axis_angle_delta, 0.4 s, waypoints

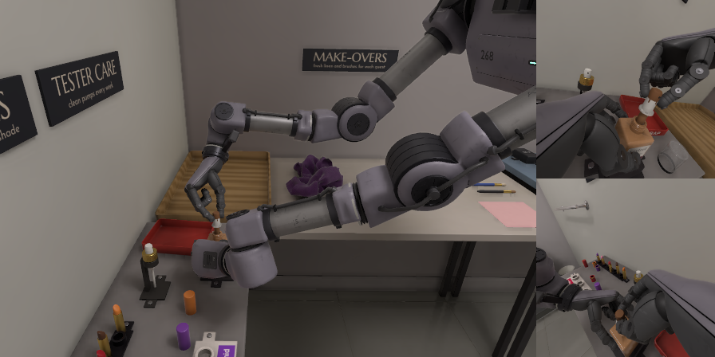R 610 -105 156, -35 52 -78, 89 43 -12, 2, tips 13 33 124, 21 57 125, 5 44 64, -12 41 57, -28 39 52. L 607 -94 70, -11 -81 -57, -99 14 0, 27, tips 15 -17 124, 23 -74 125, 5 -44 64, -12 -42 56, -27 -39 52. Base. Camera 548 580 574, -8 -90 -43, -100 8 2

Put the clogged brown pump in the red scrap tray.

right position: 0.2 -0.1 6.3; rotation: 0.75 0.63 0.19 0.1; gripper: 0.0; thumb: 0.4 1.7 -0.5; index: -0.2 -1.7 -0.7; middle: 0.0 0.1 -0.1; ring: 0.0 0.2 -0.2; little: 0.0 0.1 -0.1
left position: 0.0 0.0 -0.1; rotation: 0.77 -0.52 -0.37 0.1; gripper: 1.2; thumb: 0.1 -1.6 -0.3; index: -0.1 1.8 -0.4; middle: 0.0 -0.1 -0.1; ring: 0.0 0.0 0.0; little: 0.0 0.0 0.0
base: 0.0 0.0 0.0
